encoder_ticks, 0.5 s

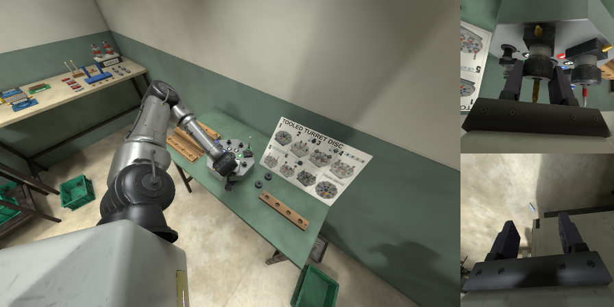R joints 108 89 -90 132 102 -103 6, 322 -410 400, 0 0 -100, 62 -79 0, 61. L joints 46 89 -90 135 23 -80 -53, 294 484 146, 29 50 -81, -87 49 0, 40. Torso joints 431. Base. Head 75 52. Camera 179 73 768, 16 60 -78, 97 -25 0
3278,3065,1021,3549,3212,876,2116,61,2571,3066,1028,3589,2314,1138,1443,40,431,0,0,2048,2905,2634

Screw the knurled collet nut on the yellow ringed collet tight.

3278,3064,1021,3549,3212,876,2117,61,2567,3066,1036,3590,2323,1134,1436,53,431,0,0,2048,2905,2634
